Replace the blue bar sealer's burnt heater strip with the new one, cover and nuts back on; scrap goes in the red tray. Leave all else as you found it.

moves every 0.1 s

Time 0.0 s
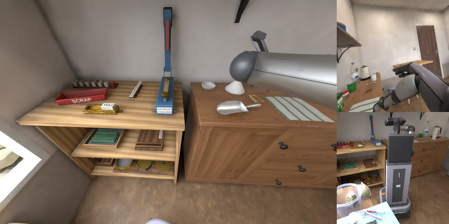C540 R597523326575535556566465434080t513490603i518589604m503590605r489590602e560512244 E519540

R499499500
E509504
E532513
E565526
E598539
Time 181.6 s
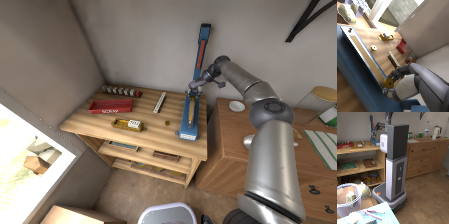C546 R535592369500600500400500504024t512521604i520557605m504557605r492535547e569553298 E493546

R500498498500493500500t499497500i500504500m500504500
R500498498500509499500
R500498499500525499500i500501500
R500498499500544499500t500498500i500501500m500501500r500499503e542484471
R499499499500558500500t501498500m501501500r500499504
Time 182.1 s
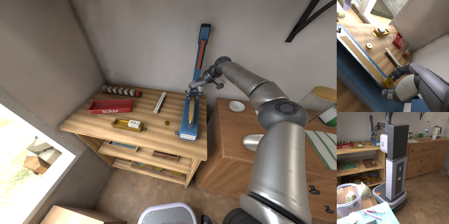C546 R536592369501600499405502530030t511518604i520561605m504560605r492535548e573551295 E493546

R499499498501567500500i500501500m501502500r500500506
R497498498502570501500i500501500r500499505
R496499498502570501500r500499504
R497499498501569502500
R499499499501570502500r500500502
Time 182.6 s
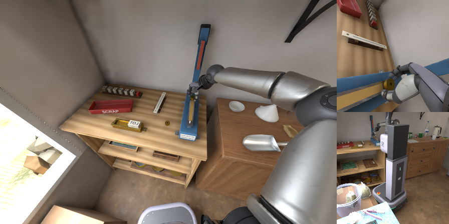C546 R534593369501600499470502595032t512517604i520562605m505562605r492534554e575533283 E493546

R502498500501571501500e421448493
R503497500502573500500
R502497500502573499500e417483506
R501497501502573499500
R499498500502573499500
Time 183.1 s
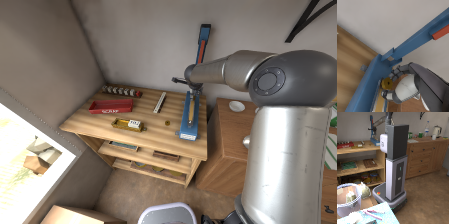C546 R536592370500600499565501576033t512517604i520562605m505562605r492534556e544519283 E493546

R498500500501572500500
R496500499501568500500t500504500i500496500m500496500e461540531
R496500498500556500500t500500501
R497500498500541500500t500499500i500496500
R499500498500524500500i500496500m500496500
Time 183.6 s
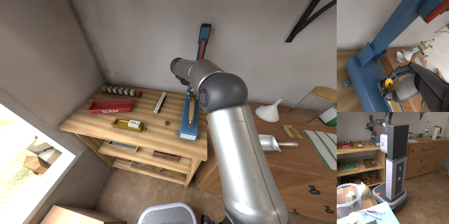C546 R535592369500600500600500505029t512517605i520558605m505558605r492534556e528532294 E493546

R499499498500508500500t500502499i500501500m500501500
R500499498500492500500t501508499i500499500m500499500r500500499
R500499499500476500500t501514498i499497499m500497499r500500497
R500499499500458500500t502517496i499493498m500493498
R500498499500443500500e528461471
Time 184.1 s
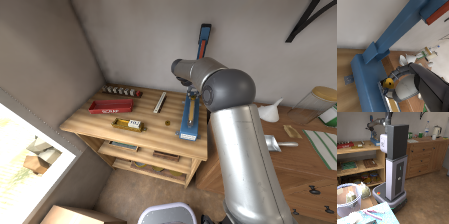C546 R536592370500600500596500529022t513522604i519556605m505556604r492534553e529529292 E493546

R501498498500433500500t501516496i500493498m500493498r500500498
R500498498500429500500r500500498
R500499498500427500500t499516496r500500498e565483478
R499499499501427500500m499495498r500500498
R498499499501427500500
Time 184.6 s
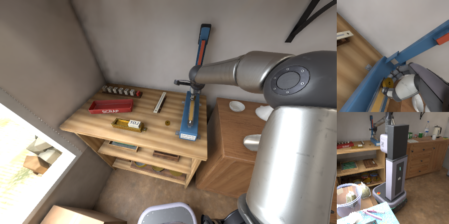C546 R535592369500600499530501596021t514522604i520557605m505556605r492534550e550519282 E493546

R498499499501427501500r500500498
R498499499501428501500
R500499499501430501500
R501498500502430501500m501492498r500501499
R502498500501429501500
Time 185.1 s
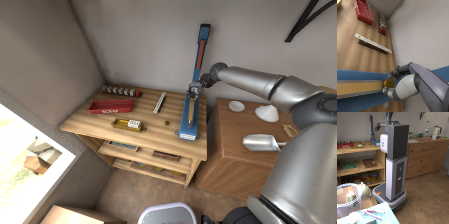C546 R535592369501600499436502577021t513523604i520556604m505557605r492534548e578538285 E493546

R502498500501428501500
R501499500501430502500t500510497i499495499m500495498
R499499499501441503500t500503499i499498499m500499499
R499499498500458503500t499499500i499500500m499501500
R499499498500484501500t499497500i500501500m500503500
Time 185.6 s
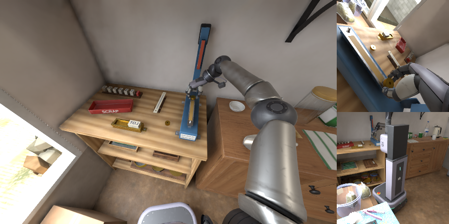C546 R535592369500600500400500507023t514522604i520558605m505558605r492535548e569552297 E493546

R499499498500509500500t499496500i500502500m500504500
R499499498500536499500i500503500e535488476
R500499499500554499500
R499498499501565500500
R497498499502567501500t500498500r500499502
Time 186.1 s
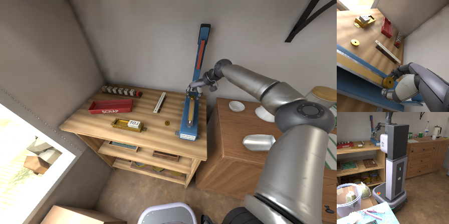C546 R536592370502600499420502560030t513518604i520561605m505561605r492535548e578547290 E493546

R497498498502567502500i500499500
R497499498501566502500i500499500r500499504
R498499498501567501500i500501500m500501500r500500504e449440486
R500499499501570501500r500500504
R502498500501572500500r500500503
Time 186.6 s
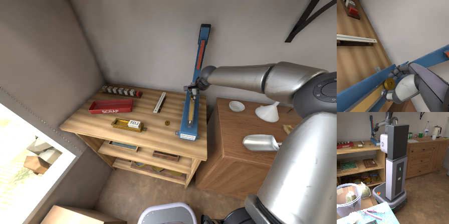C546 R535593369500600498501502600032t513517604i520562605m505562605r492534553e567525282 E493546

R502497501502573500500r500500502
R501497501502573500500
R500498500502573500500r500500501e433510518
R499499499501572500500
R498499499500571499500t500502500i500498500m500498500
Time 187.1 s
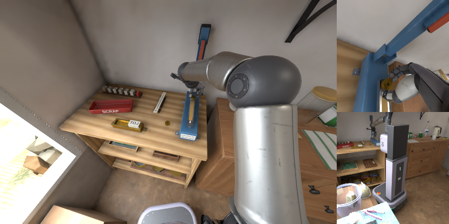C546 R536592370499600500586501551033t513516604i520562605m505562605r492534555e537522286 E493546

R496500499500561499500t500504500i500496500m500496500
R496500498500548499500t500499500m500496500
R497500498500530500500t500499500i500496500m500496500
Ri500496500m500496500
Rt500504500i499500500m500499500
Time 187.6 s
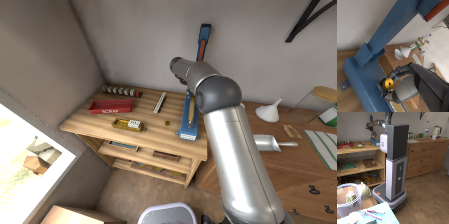C546 R535592369500600500600500500027t513516604i520557605m505557605r492534555e527535295 E493546

Rt501511498i499498499m500498499r500500498
Rt501517497i499495499m500495498
Rr500500497
Ri499493499m500494498
Rt501513497i499492498m500493498r500500498
R500499499500493500500r500500498
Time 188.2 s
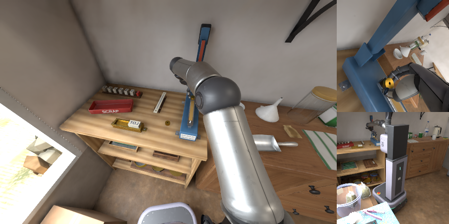C546 R535592369500600500600500499021t513522604i520556605m505556604r492534552e527535296 E493546

R500499499500482500500t501514496i499492498m500493498r500500498e508483490
R500499499500465500500
R500499499500448500500r500500498
R500499499500436500500e536460469
R500499499500430500500t501516495r500501498
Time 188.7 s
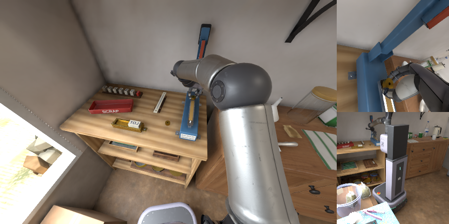C546 R536592370500600499588500547021t513521604i520555605m505554604r492534549e534524288 E493546

R499499499500428500500t501517495
R499499498500428501500e572493482
R499500498501428501500i499492498r500501499
R498500498501428501500
R498500499501429501500t499515496m500493497
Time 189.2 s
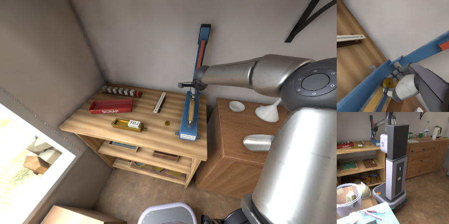C546 R535592369500600499507501600020t514523604i520556605m505556605r492535548e561522281 E493546

R499499499501430500500
R501499499501431500500
R501499499501431501500t503515496m500491497r500501499
R502499499500431501500
R501499499500430502500t504515496m500492498
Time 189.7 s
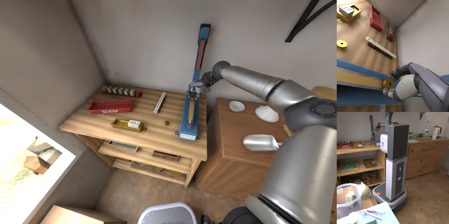C546 R535592369501600499422502562020t512522604i520555605m505556605r492536547e579544288 E493546

R500499499500436502500t501507498i499496499m500497499
R500500498501448502500t498500500i500499500m500501500r500499501
R499500498501471501500t498498500i500501500m500502500
R500500498501496501500t498497500i500502500m500503500
R500499499500523500500t499496500i500504500m500504500e524493484
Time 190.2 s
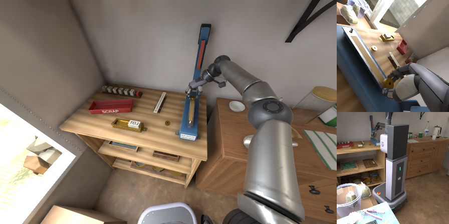C546 R535592369500600500400500506025t512520604i520557606m505558605r492536547e568553298 E493546

R500499499500546499500m500504500
R500498499500561499500m500502500
R498498498501567500500e528467464
R498499498501567501500i500501500m500501500r500499503
R496499498501566502500i500501500
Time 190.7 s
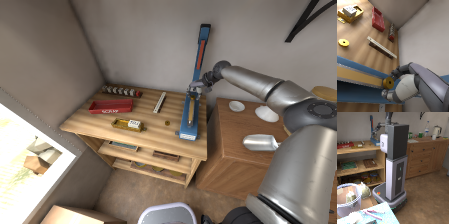C546 R535592370502600499433502574031t511517604i520561606m505561605r492535548e580542286 E493546

R497499498501566502500t501499500r500499504e453434481
R499498499501568501500r500499504
R502497499501571500500r500499504
R504497500502573500500t501500500r500500503e406465498
R504497501502574499500r500500502e413487506
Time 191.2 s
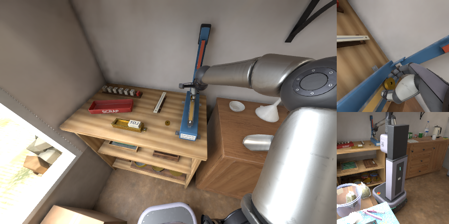C546 R535592369500600498521502598033t512516604i520562606m505562605r492534554e553519281 E493546

R502498501502573499500e425506514
R499499500501573499500r500500501
R497500499501572499500
R496500499501567500500t500505500i500494500m500495500
R496500498500555500500
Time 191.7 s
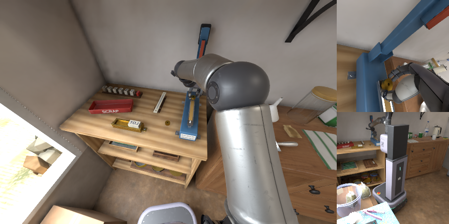C546 R536592370500600500594500534031t512517604i520561606m505561605r492534555e528526289 E493546

R497500498500539500500t500505500i500494500
R499500498500522500500t501501500i500498500m501500500
R500499498500506500500t501506499i499497499m500499499r500500499
R500499498500491500500t501511497i499494498m500496498r500500497
R500499499500475500500t501508498i499496498m500497499e509477486
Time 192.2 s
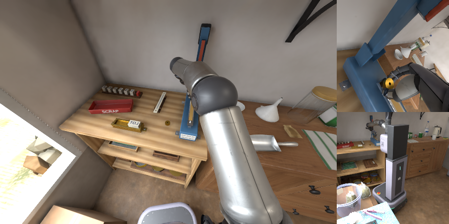C546 R535592369500600500600500503023t512521604i520556605m505557604r492534554e525534294 E493546

R500499499500456500500t501509498i499494498m500496499
R500498499500442500500t500511497i499493498m500495499r500500498
R500498498500433500500t500512497r500500498e538461469
R499499498500429500500t500515497i499493499r500500498
R499499498500427500500t500516496m500495499r500500498
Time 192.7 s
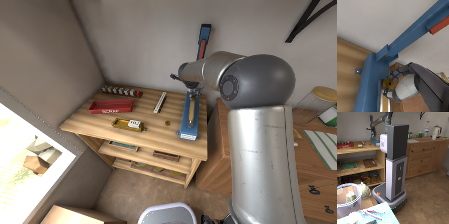C546 R536592370500600499571501571021t513521604i520555605m505555604r492534551e536520284 E493546

R499499498501427500500t500517495i499492498m500495498r500500498e581498486
R499499498501427500500t499516495i499490497r500500498
R498500499501428501500m500493498r500501498
R499499499501429501500
R500499499501430501500
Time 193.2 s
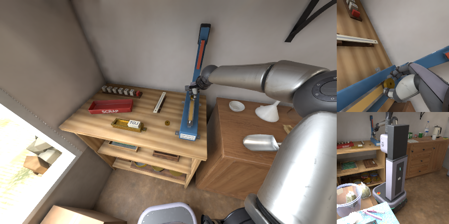C546 R534592369500600499478501597020t510523604i520555605m506557605r492535548e569527282 E493546

R502499499501430501500t503514496i499491497m499491497r500501499
R502499499501429501500
R502499499501428501500
R501499499501431502500t502510498i499495499m500495499
R500499499501442502500t499502500i499498500m500499500
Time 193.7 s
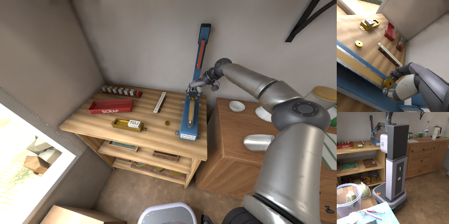C546 R535592369501600499407502536021t512522604i521555605m505556605r492536547e575548292 E493546

R500499498501460502500t498499500i499500500m501501500
R500499498500486501500t498498500i500501500m500503500
R500499499500512500500t498497500i500503500m500504500
R500499499500538499500t499496500i500503500m500504500e535485475
R500499499500556499500i500503500
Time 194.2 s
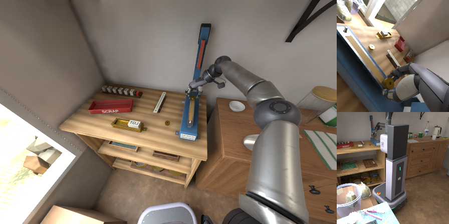C546 R535592369500600499402501520028t510519604i520559606m505560605r492536547e572550295 E493546

R499498498501567500500
R498499498501570501500i500501499
R496499498501570501500
R497499498501569501500i500500499e462439480
R499498499501570501500t501500500i500501500r500499504
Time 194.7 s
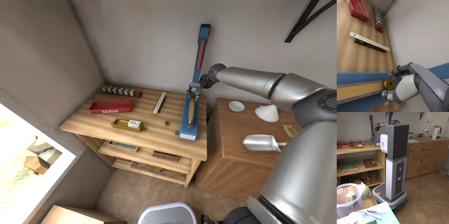C546 R534593369501600499459502591032t510516604i520561605m505562605r492536547e575532283 E493546

R501498499502571501500t502500500r500498505
R503497500502572500500r500498506
R502497501502573500500r500499505e412483505
R501497501502573500500t501500500
R499499500502573499500
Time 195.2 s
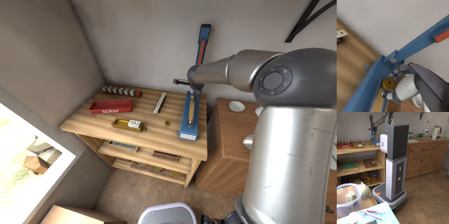C546 R536592370500600499555501584032t512517604i520561605m505562605r492533554e542518283 E493546

R498499499501572499500i499501500e448531527
R497499499501569499500t500505500i499496500m500495500r500500501
R497500499500557500500
R497500498500543500500m500495500
R498500498500525500500t501499500i500496500m500496500
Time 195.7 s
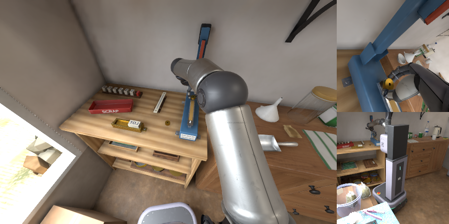C546 R536592370500600500600500510025t511519604i519558605m505557605r492533556e526532293 E493546

Rt501503499i500501500m500499499
R500499498500504500500t502509498i500498499m500497498r500501498
Rt501510498i500498499r500500497
Rt501507499i500498500m500497499
R500499499t501508499i500497500m500496499r500500498
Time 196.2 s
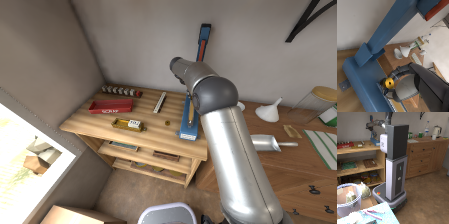C546 R535592369500600500600500499023t513521604i520557605m505556604r492534553e526535295 E493546

R500499499500494500500t501509498r500500498
R500499499500485500500i499496499m500495499r500500498
R500499499500469500500t500509498r500500498
R501499500500451500500r500500498e519462474
R500499499500438500500r500500498
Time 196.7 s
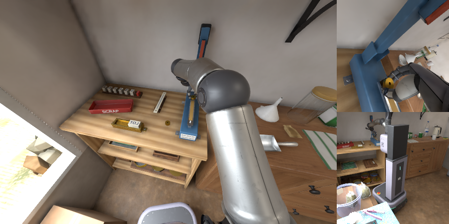C546 R536592370500600500596500527022t513521604i519556605m505555605r492534550e528528291 E493546

R500499499500431500500t500510498r500500498e544464471
R499499499500429500500t500512497i500496499r500501498
R499499499500428500500
R498499499500427501500t499512497m500496499e584504488
R498500499501427501500i500495499r500501499
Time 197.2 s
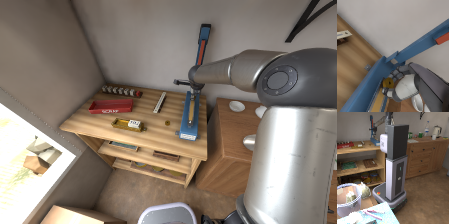C546 R535592369500600498531501595021t513522604i520557605m505556605r492535548e550518281 E493546

R498500499501428501500t498510498
R499499499501430501500
R500499499501431500500t501510498m500492498r500501499
R502499499501430501500
R502499499501429501500t504511497
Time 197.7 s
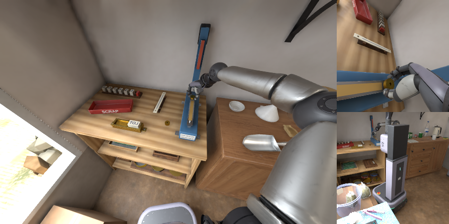C546 R534592369502600499438502578021t510522604i520555605m505556605r492536547e578539285 E493546

R502499499500428502500
R501499499500434502500
R499500498501446502500
R499500498501463502500
hold
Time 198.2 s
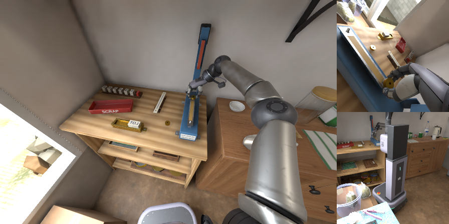C546 R535592369500600500400500506021t512522604i520556605m505556606r492536546e568552298 E493546

R499499498500491500500
hold
hold
hold
R500498499
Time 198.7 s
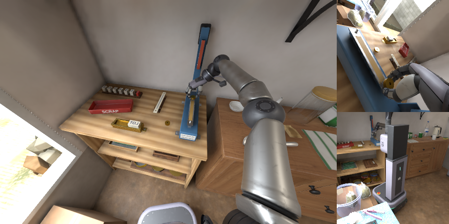C546 R535592369500600500400500498021t511522604i520556605m505556606r492536546e565553300 E493546

R500497499
R500494499t503511498
R500491499
R500488499
R500486499
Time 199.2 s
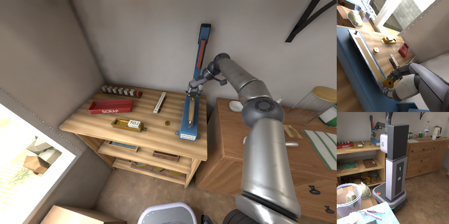C546 R535590369500600500400500498021t513522604i520556605m505556606r492536546e564553300 E493546

R499487498
R499489498
R499493499
hold
hold
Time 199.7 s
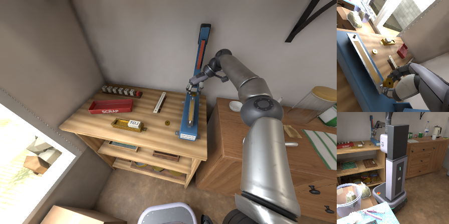C546 R535586369500600500400500498021t513522605i520556605m505555606r492536546e563552300 E493546

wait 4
R498499499
hold
Rt500511497m500494497
hold
hold
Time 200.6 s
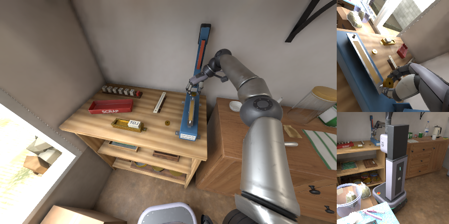C546 R535587369500600500400500498021t513522604i520556605m505555605r492536546e563552300 E493546

Re502504500
R499499498
Re505509501
hold
R499499499e503512502
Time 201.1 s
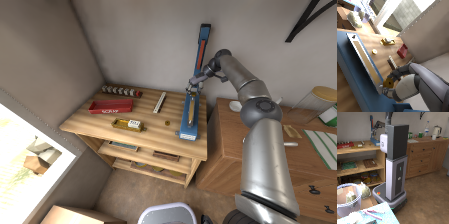C546 R535587369500600500400500498021t513522604i520556605m505556605r492536546e564554300 E493546

Re501510502
hold
hold
hold
hold
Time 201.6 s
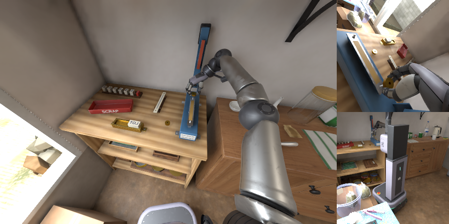C546 R535586369500600500400500498021t513522604i520556605m505556605r492536546e564556301 E493546

R499499499500508500500
R499499499500519500500
R500498499500535500500
R500498498500549500500e549493471
R499498498501558500500
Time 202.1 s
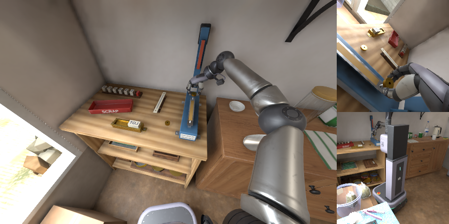C546 R535587370501600499407501537021t513522604i520556605m505556605r492536546e575555295 E493546

R498498498501561501500
R497498498501562501500e523481474
R497499498501561501500
R497499499501552501500
R498498500501540501500
